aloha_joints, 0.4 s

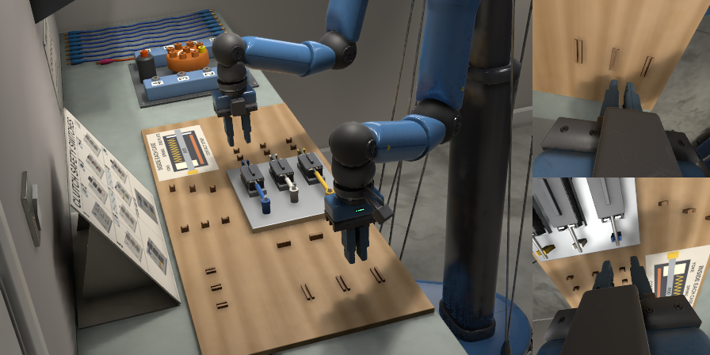R joints -19 12 101 0 -112 -71, 476 -77 103, 0 1 -100, 100 0 0, 30. L joints 37 5 108 0 -113 -125, 380 442 94, 0 0 -100, -100 -3 0, 13. Torso joints 782. Base. Camera 754 1454 890, -19 -84 -50, -96 26 -8
[0.644, 0.088, 1.883, -0.004, -1.969, -2.185, 0.13, -0.335, 0.209, 1.756, 0.006, -1.961, -1.232, 0.32, 0.782, 0.000, 0.000, 0.000]

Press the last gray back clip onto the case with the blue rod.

[0.643, 0.088, 1.883, -0.004, -1.968, -2.184, 0.13, -0.059, 0.149, 1.847, 0.002, -1.981, -1.486, 0.32, 0.782, 0.000, 0.000, 0.000]
